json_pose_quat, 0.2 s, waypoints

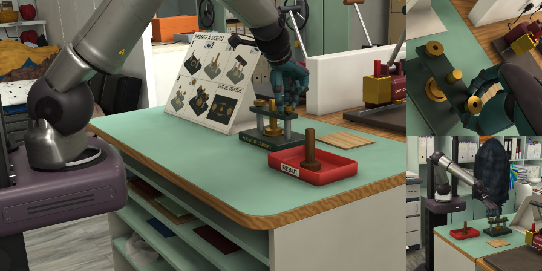R 610 122 109, -2 -3 -100, 86 52 -3, 31, tips 15 24 124, 24 70 125, 6 70 126, -10 41 64, -21 38 58. Camera -53 -908 382, 38 89 -27, 91 -41 -7
{"arm": {"position": [0.610, 0.122, 0.109], "rotation": [0.000, -0.492, -0.871, 0.017], "gripper": 0.031, "thumb": [0.015, 0.024, 0.124], "index": [0.024, 0.070, 0.125], "middle": [0.006, 0.070, 0.126], "ring": [-0.010, 0.041, 0.064], "little": [-0.021, 0.038, 0.058]}}

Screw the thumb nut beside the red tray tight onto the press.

{"arm": {"position": [0.612, 0.120, 0.113], "rotation": [-0.001, -0.228, -0.974, 0.003], "index": [0.023, 0.069, 0.125], "ring": [-0.010, 0.040, 0.065], "little": [-0.021, 0.039, 0.059]}}
